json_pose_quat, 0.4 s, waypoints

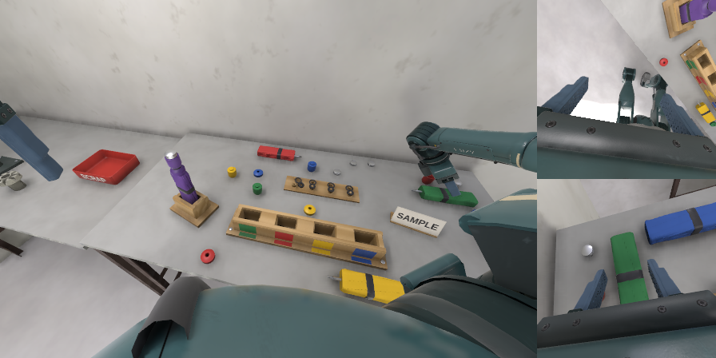R 290 -704 66, -41 -58 -70, -82 58 0, 62. L 358 212 349, 0 0 -100, 0 -100 0, 110. Base. Head -21 45. Camera 105 -29 503, 66 -25 -71, -36 -93 0
{"right": {"position": [0.290, -0.704, 0.066], "rotation": [0.343, 0.424, -0.820, 0.175], "gripper": 0.062}, "left": {"position": [0.358, 0.212, 0.349], "rotation": [0.000, 1.000, 0.001, -0.001], "gripper": 0.110}, "base": [0.000, 0.000, 0.000], "head": [-0.368, 0.786]}

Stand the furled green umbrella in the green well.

{"right": {"position": [0.296, -0.697, 0.025], "rotation": [0.342, 0.428, -0.818, 0.177]}}
